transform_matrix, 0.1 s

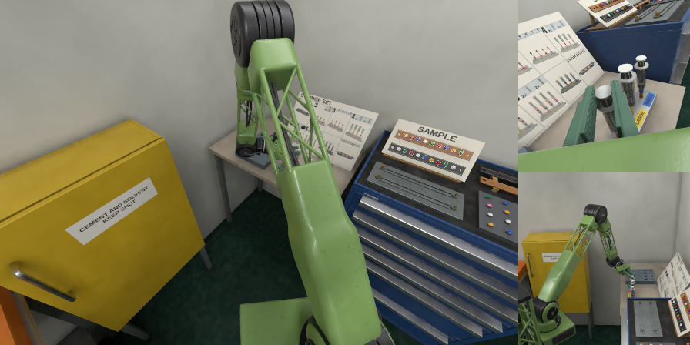R 738 -60 165, -4 -98 -20, -100 4 1, 21. Base. Head -5 44. Camera 21 187 741, 72 -6 -69, -9 -100 0
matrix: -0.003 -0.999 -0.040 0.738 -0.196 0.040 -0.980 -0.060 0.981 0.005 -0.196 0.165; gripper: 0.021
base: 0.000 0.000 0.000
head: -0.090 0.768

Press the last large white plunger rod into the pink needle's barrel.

matrix: -0.003 -0.999 -0.041 0.738 -0.197 0.040 -0.980 -0.060 0.980 0.005 -0.197 0.165; gripper: 0.000
